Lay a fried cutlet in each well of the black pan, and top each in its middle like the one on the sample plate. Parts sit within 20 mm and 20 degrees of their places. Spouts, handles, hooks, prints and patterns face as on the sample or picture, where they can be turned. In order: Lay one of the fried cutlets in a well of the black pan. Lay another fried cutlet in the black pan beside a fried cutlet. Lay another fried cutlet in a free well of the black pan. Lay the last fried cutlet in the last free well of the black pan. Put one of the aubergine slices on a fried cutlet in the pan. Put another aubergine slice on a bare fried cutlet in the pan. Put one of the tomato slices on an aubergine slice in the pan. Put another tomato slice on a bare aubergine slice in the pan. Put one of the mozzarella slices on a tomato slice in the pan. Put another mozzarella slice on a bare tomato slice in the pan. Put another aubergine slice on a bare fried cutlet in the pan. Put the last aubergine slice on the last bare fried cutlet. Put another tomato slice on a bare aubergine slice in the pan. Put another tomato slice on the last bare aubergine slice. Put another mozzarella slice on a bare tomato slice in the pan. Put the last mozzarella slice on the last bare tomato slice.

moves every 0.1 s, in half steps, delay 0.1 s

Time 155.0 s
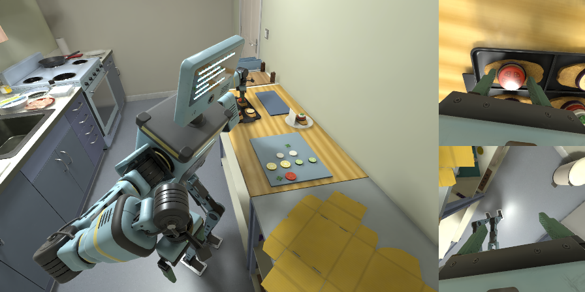C538 R470642319500600500449500414110e402623314 L531696642500600500510500400067e481649583

L501468498
L508456477
L520450445
L527456419
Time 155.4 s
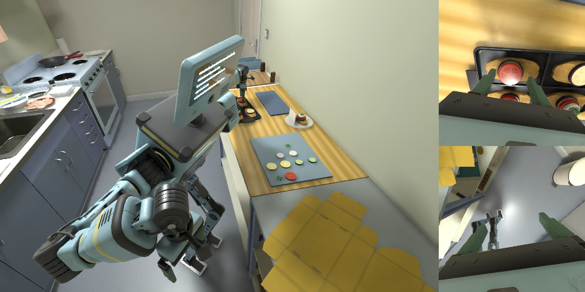C538 R470642319500600500449500414110e402623314 L532689638500600500510500400067e479647583

L532474406
L536490399
L535498396
L535500396
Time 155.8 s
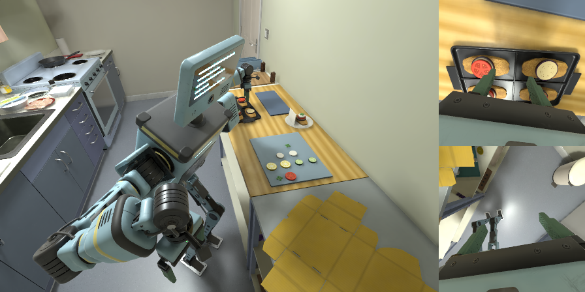C538 R470642319500600500449500414110e402623314 L540684618500600501510501400067e474650582

L533502395e493492501
L534502393e501484503
L532502393e510494503
L531502394e521506502
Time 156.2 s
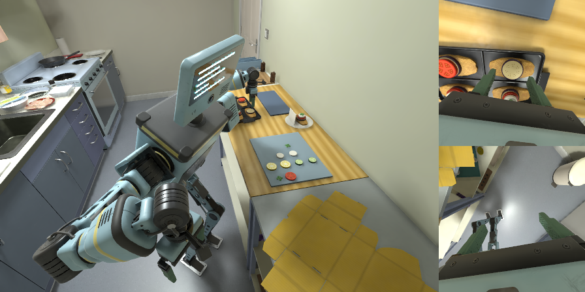C538 R470642319500600500449500414110e402623314 L547684595500600501510501401067e474649582

L531502394
L531502394
L530502393
L527500394
